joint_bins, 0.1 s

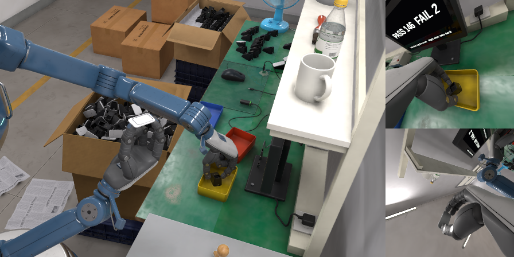R joints -4 0 -10 124 132 -28 64, 597 -105 445, 9 9 99, 79 60 -12, 40, tips 21 35 177, 33 97 178, 9 97 178, -14 57 94, -31 56 85. L joints 53 23 -57 83 30 -84 57, 842 114 36, -15 -4 -99, -97 -19 15, 21, tips 22 -37 177, 22 -96 179, 9 -62 106, -14 -57 94, -30 -55 85. Torso joints 353. Camera 655 -885 1091, 7 77 -64, 100 -6 4

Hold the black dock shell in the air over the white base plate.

128 128 128 128 128 128 128 76 128 128 128 128 128 128 128 128 128 128 128 128 128 128 128 126 130 126 133 120 131 133 24 128 128 128 128 129 128 128 128 128 128 128 128 128 128 128 128
